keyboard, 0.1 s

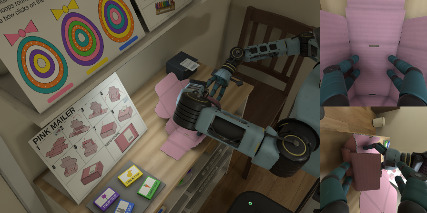R 209 965 958, -56 44 -70, -27 -90 -35, 102, tips 19 -60 131, 19 59 131, -19 59 131, -19 -59 131. L 134 1049 865, 0 100 0, -80 0 60, 63, tips 19 39 131, 19 -40 131, -19 -39 131, -19 39 131. Base. Camera 1066, 0 73 68, 100 1 0

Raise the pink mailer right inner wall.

R> a3 r2 s3 k1 j1 z5 thumb 0 -1 0 middle 0 2 0 ring 0 -1 0 L> x1
